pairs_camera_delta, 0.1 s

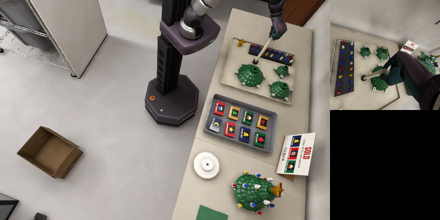R 639 -430 1183, -5 41 91, 59 75 -30, 4, tips 14 32 124, 16 58 125, 6 44 69, -10 40 61, -21 40 55. Base. Camera 1953, 5 -41 -91

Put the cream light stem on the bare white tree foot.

position x=+1 y=-11 z=-31 rotation rx=+0.0 ry=+0.1 rz=+0.2 grip=-4 thumb thumb_x=+6 thumb_y=+34 thumb_z=-16 index index_x=+7 index_y=-32 index_z=-18 middle middle_x=+0 middle_y=+0 middle_z=-3 ring ring_x=+0 ring_y=+0 ring_z=-3 little little_x=+0 little_y=+0 little_z=-2 | base forward=+0 left=+0 turn_left=+0.0
